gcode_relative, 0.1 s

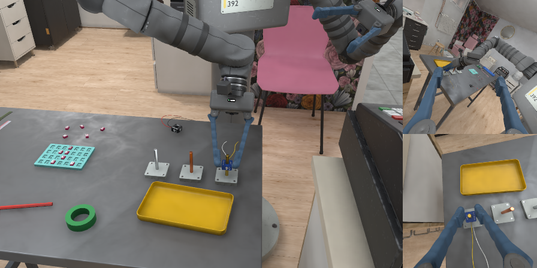R 547 -244 55, 53 -28 -80, -47 -88 0, 23. L 392 109 276, 17 -98 -7, -91 -19 37, 124. Camera 1146 -510 577, -78 27 -56, 33 95 -1

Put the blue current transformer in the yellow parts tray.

T1 G91 G1 X0.0 Y-0.2 Z13.9 A0.0 B0.0 C0.0 S14.3
